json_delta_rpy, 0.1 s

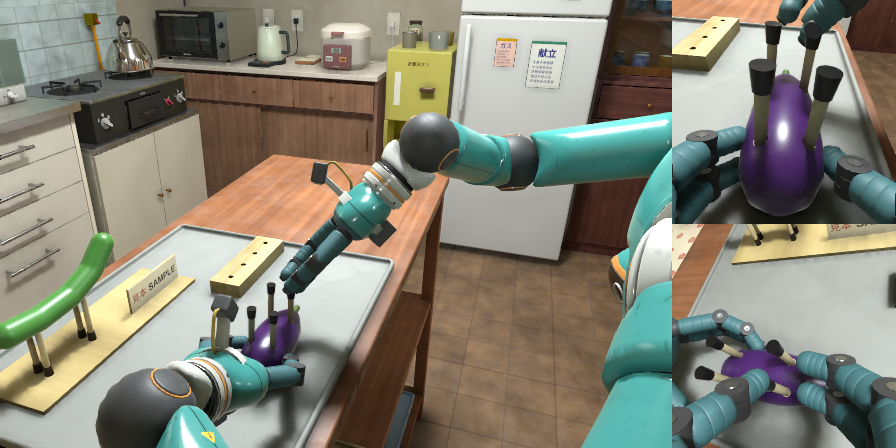R 479 241 103, 38 62 -69, 60 -73 -32, 17, tips 0 -18 145, 12 16 146, -12 16 146. L 461 316 38, 37 -81 -46, -91 -42 0, 45, tips 0 31 145, 12 -31 146, -12 -31 146. Base. Camera 72 643 450, 59 -69 -43, -76 -65 1

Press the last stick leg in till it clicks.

{"right": {"position": {"x": 0.0, "y": -0.1, "z": 3.3}, "grip": 0.13}, "left": {"grip": 0.24}}
